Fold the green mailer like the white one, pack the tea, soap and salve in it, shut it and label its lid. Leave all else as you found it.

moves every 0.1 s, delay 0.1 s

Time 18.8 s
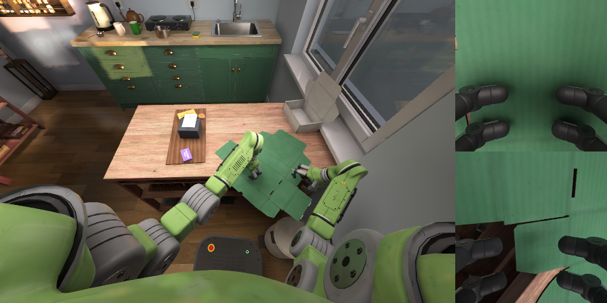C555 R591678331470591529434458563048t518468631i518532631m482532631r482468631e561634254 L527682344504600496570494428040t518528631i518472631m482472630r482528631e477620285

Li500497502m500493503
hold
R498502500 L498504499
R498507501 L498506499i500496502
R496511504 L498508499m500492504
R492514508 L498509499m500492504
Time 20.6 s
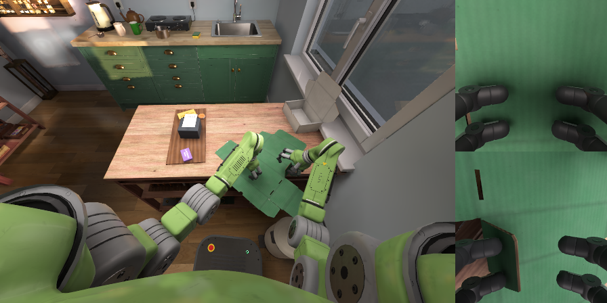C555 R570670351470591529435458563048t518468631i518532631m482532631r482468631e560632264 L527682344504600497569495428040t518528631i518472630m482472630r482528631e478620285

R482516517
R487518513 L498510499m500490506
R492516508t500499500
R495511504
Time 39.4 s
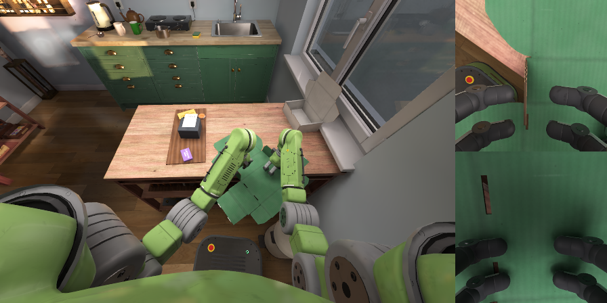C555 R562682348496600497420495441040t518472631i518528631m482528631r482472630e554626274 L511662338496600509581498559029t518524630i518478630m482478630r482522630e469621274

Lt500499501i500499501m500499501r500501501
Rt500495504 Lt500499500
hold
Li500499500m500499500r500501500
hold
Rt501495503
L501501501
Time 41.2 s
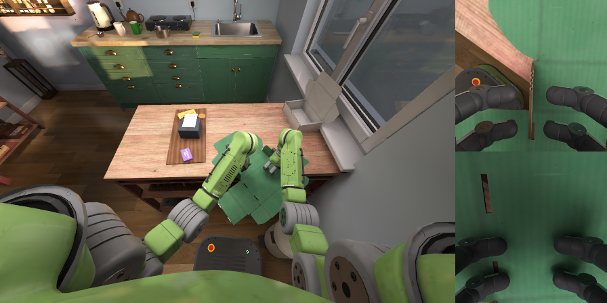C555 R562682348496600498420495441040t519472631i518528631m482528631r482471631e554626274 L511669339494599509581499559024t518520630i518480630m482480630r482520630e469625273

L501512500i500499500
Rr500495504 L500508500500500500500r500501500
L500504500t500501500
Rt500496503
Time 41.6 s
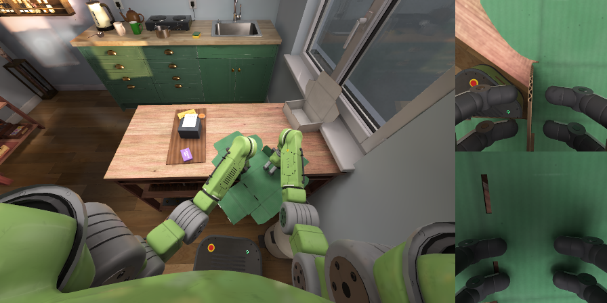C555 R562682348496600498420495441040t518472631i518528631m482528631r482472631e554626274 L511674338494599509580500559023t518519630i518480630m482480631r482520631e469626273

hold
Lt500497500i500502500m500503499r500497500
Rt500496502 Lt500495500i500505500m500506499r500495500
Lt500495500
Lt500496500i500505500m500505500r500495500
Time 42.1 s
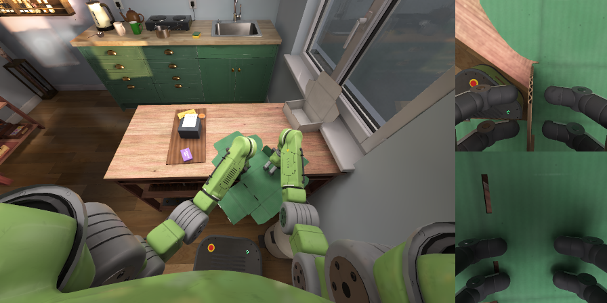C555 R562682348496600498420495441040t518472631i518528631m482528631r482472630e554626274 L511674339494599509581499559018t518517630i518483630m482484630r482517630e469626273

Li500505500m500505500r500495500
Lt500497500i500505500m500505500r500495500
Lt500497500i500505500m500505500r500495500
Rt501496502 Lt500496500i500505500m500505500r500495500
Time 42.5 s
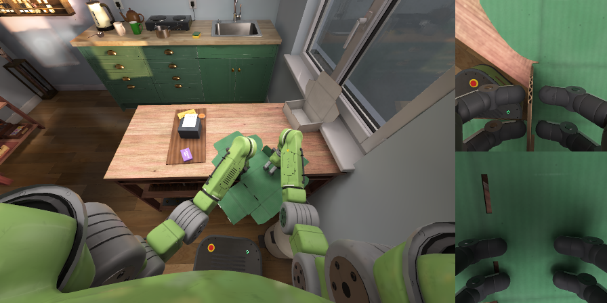C555 R562682348495600498420495441040t518472630i518528631m482528631r482472630e554626274 L511674339494599509581499559008t518513630i518488630m482490630r482511630e469626273

Lt500496500i500505500m500505500r500495500
Lt500496500i500505500m500500501r500498500
Rt500497502 Lt500496500i500501500m500499500r500501500
Lt500498498i500504497m500506497r500495497
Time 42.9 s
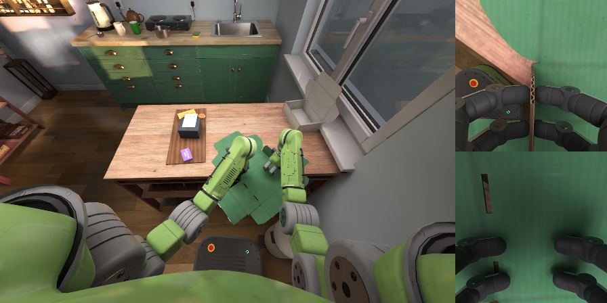C555 R562682349495600498420495440041t519471630i518528631m482528631r482472630e554626274 L511674339494599509580499559000t518508631i518492631m482492631r482509631e469626273

Lt500493494i500513491m500515490r500485491
R500503497 Lt500488490i500521484m500522483r500478484
R500496497t500498502 Lt500487490i500522484m500523483r500477483
R500485497
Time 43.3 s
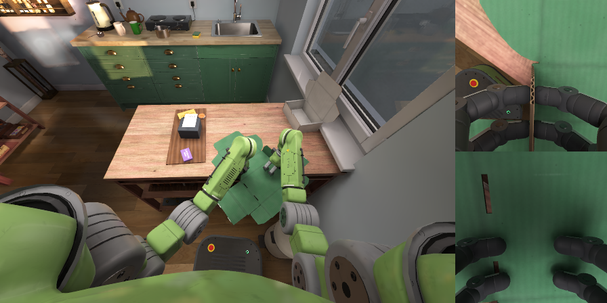C555 R562682348495600497420494441042t519470631i518528631m482528631r482471632e554626274 L511674338494599508580500559000t518507630i518493630m482493630r482508630e469626273

R500475498t500501500
R500475499t500502499r500502498
R499482498r500504497
R499491498t500502499r500504497
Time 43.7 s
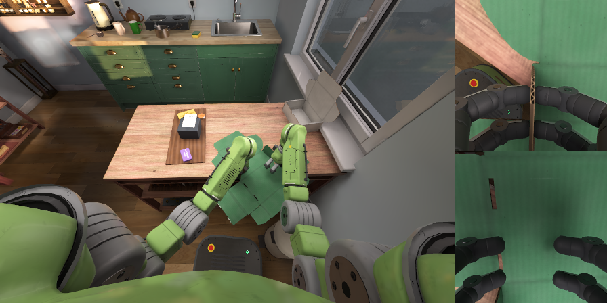C555 R562673347494600496420493441041t519471631i518528631m482528631r482469633e554622274 L511674338494599508580500559000t518507630i518494630m482494630r482508630e468626272

Rr500503498
hold
hold
hold
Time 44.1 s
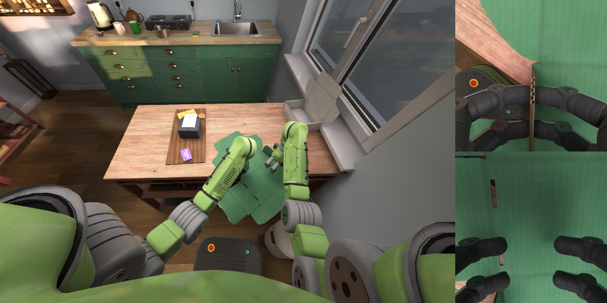C555 R562672347494600496420493441040t519472631i518528631m482528631r482472631e554622274 L511674338494599508581500559000t518507630i518494630m482494630r482508630e468626272

hold
L499499498
hold
hold
L499499499
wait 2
R499498500500502500500 L499500504500503500500
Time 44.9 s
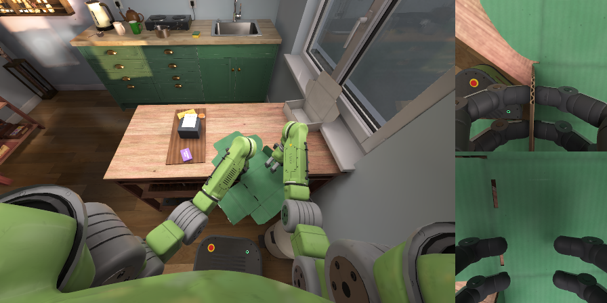C555 R562672347494600496420493441040t519472631i518528631m482528631r482472631e554622274 L510674338494599508580500559000t518507630i518494630m482494630r482508630e468626272

R499497502501505499500 L498500511500505500500
R498495503501509499500 L498500521500509500500
R497494504501512499500 L497500528500512500500
R497492505502514499500 L498500532500514500500
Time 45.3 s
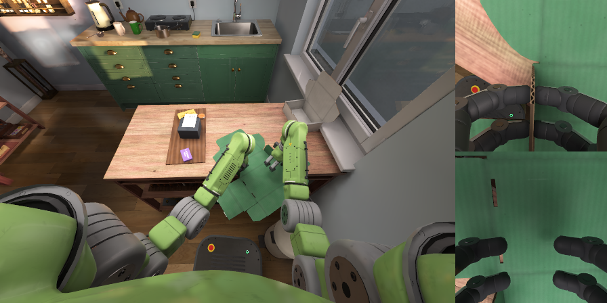C555 R561670349495600498412495453040t519472631i518528631m482528631r482472631e554622275 L510674348495600509588500547000t518507630i518494630m482494630r482508630e470624278

R497492506502515499500 L498500534501515500500
R496492506502516500500 L500500534501516500500
R496492506502516500500 L501500533501516500500
R497492505502515499500 L502500533501515500500
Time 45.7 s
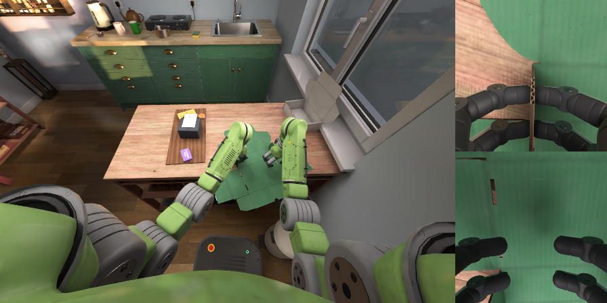C555 R560667351496600502404496472040t519472631i518528631m482528631r482472631e553622276 L510674361497600509596500528000t518507630i518494630m482494630r482508630e474620289

R497492505501515499500 L503500533501515499500
R497493505501515499500 L503500531501514499500
R497494505502513499500 L503500527501513500500
R497495504501510500500 L503500520501510500500
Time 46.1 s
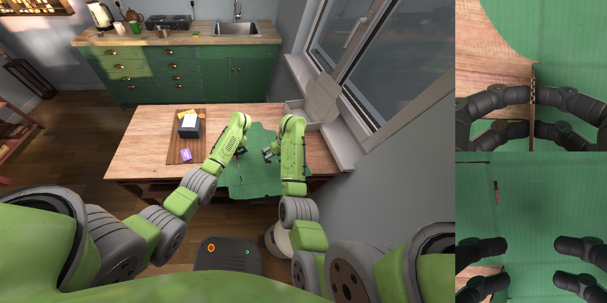C555 R559664354498600505400498495040t519472631i518528631m482528631r482472631e553622277 L512674375499600510600501505000t518507630i518494630m482494630r482508630e477613299

R498496502501507500500 L502499513501507499500
L501499506
R499499499500501500500 L500499502
hold
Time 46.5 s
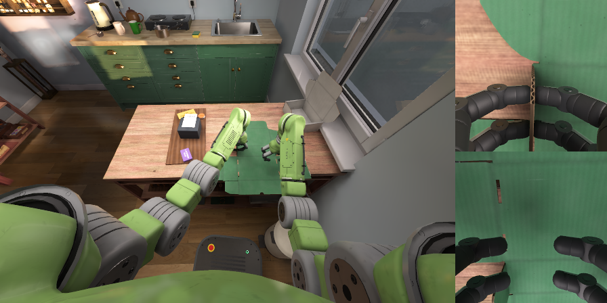C555 R558664354498600505400498500040t519472631i518528631m482528631r482472631e552622277 L513674378500599510600500501000t518507630i518494630m482494630r482508630e478611302

L500499499500500500500
R500499499
hold
hold
hold
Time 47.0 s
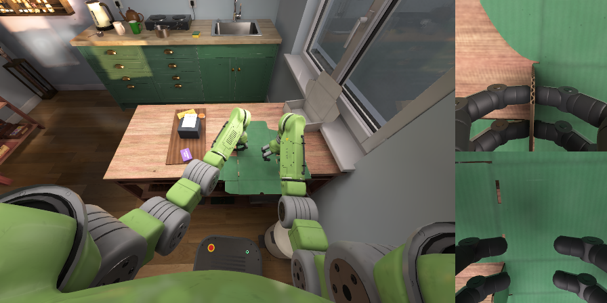C555 R558664354498600505400498500040t519472631i518528631m482528631r482472631e552622277 L513674378500599510600500501000t518507630i518494630m482494631r482508630e478611302

R499507499 Lt500493496i500512492m500513492r500487492
R499516499 L499498499t500500499i500501500m500501500r500499500
R499527499 L499492499t500501500i500499500m500499500r500501500
R500534499 L499484499t500502500i500498500m500498500r500502500
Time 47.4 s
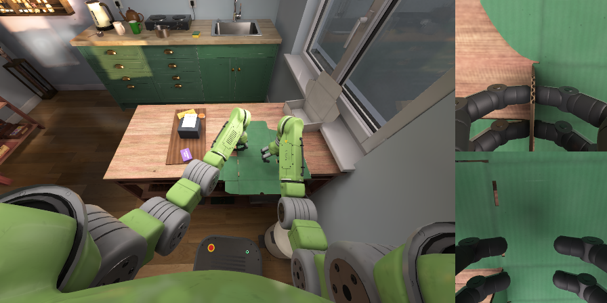C555 R558670354498600505400498499040t519472631i518528631m482528631r482472631e552625276 L513673378500599510600500501000t518509630i518493631m482493631r482509631e478611302

R500534499 L499475496501498499500t500502500i500498500m500498500r500502500
R499529499 L499471493501495498500t500503500i500498500m500498500r500502500
R499521499 L499476487500490497500t500508500i500491500m500491500r500508500
R499515498 L499484483500486496500t500513501i500486499m500486499r500513499
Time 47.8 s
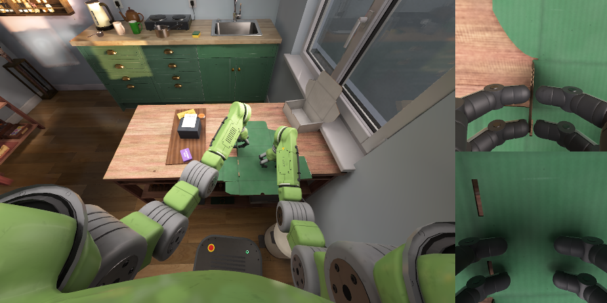C555 R558683355498600505400498500039t519473630i518528630m482528631r482472631e552629275 L513662375502599511600497509008t518513630i518489631m482489631r482512631e476610300

R500513498 L500491480501484495500t500516501i500482500m500482500r500516500
R500514498 L500495480501482495500t500514501i500484500m500484500r500515500
R500515498 L500497481500482495500t500509500
Rt500500502i500499501m500497499r500502500 L500497481500482495500
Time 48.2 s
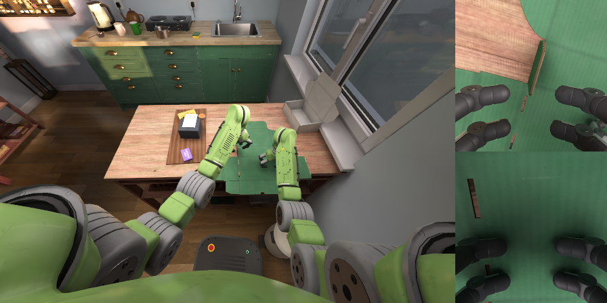C555 R559683357499600506400499500040t519472628i518528628m482528630r482472630e553629277 L513659368507599515594489533045t518531631i518470631m482470631r482530631e474616293

Rt500502501i500495500m500494498r500506499 L500497481500482495500
Rt500503501i500494500m500493498r500507499 L500497481500482495500t500500499
L501497480501482494500r500501500
Ri500497502m500499500r500502500 L501497479501482494500
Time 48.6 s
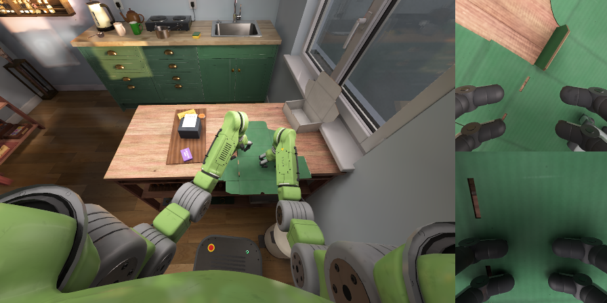C555 R559684356499600505400499500034t519474626i518524627m482522628r482478628e552629277 L513657358511598519578479559048t518532630i518468631m482468631r482532631e470621284

R498512497i500499502m500502501r500499501 L503499478500482495500
Rt500500504i500500503m500503502r500497502 L507502477500482495500
Ri500501504m500504502 L511507475501482495500
Rt500499504i500502504r500496502 L514511473501482494500
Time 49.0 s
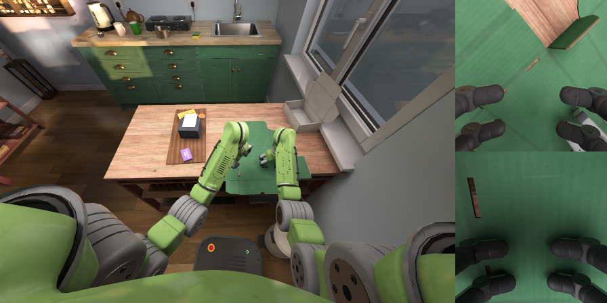C555 R559683356499600505400499500034t519474627i518524627m482522629r482477628e553629277 L516658349513596523560474576048t518532630i518468631m482468631r482532631e468626275

L516513472501482494500
Ri500503503m500504501 L516513472500482494500
L516513472500482495500
Rr500496502 L516512472501482495500
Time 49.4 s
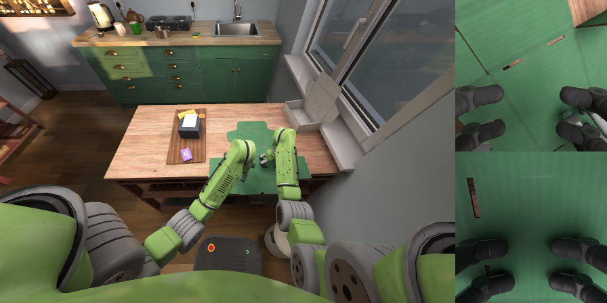C555 R559683357499600505400499500034t519474627i518523627m482524629r482477628e553629277 L522663336514595528535469588048t518532630i518468631m482468631r482532631e465632266

Rt500499504m500503502 L516513472501482494500
L516513472501482494500
L516512473500483494500
L514511476500484495500
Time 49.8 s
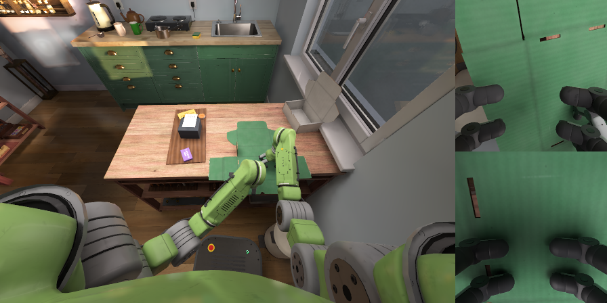C555 R559683357499600506400499500034t519474627i518523627m482525629r482476629e553629277 L529668324514593534509465593048t518532630i518468631m482468631r482532631e463635259

L511509482500488496500
L507506489500492497500
L503503495500496498500
hold
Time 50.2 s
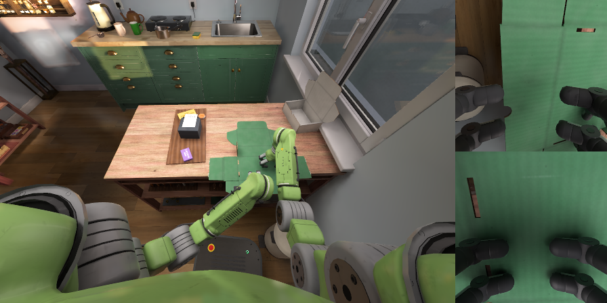C555 R559683357499600506400499500034t519474627i518523627m482525629r482476629e552629277 L532671318513592536495464593048t518532630i518468631m482468631r482532631e462637257

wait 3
Ri500504504
L501501502
L501501503
L501501503
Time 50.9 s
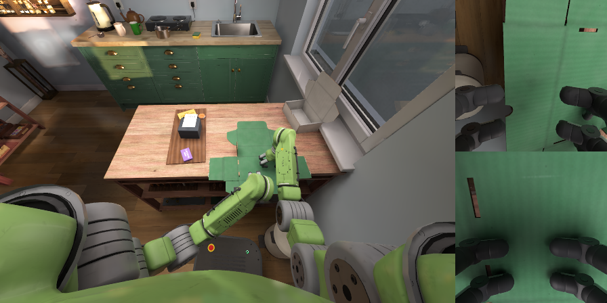C555 R559683357499600506400499500033t519474627i518523627m482525629r482476629e552629277 L532671319513592536495464593048t518532630i518468631m482468631r482532631e462637257

hold
hold
L501505500
L502511500
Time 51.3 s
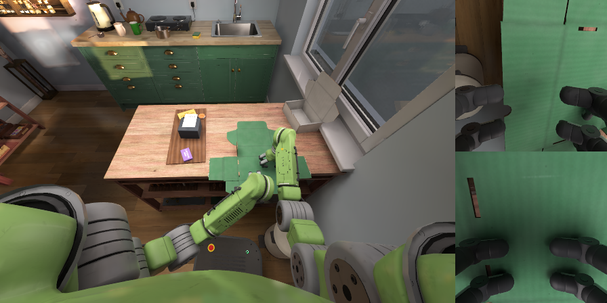C555 R559683357499600506400499500033t519474627i518523627m482525629r482476629e553629277 L533672319513592536494464593048t518532630i518468631m482468631r482532631e462637257

L502519501500499500500
L501526502
L500526506
L499521511
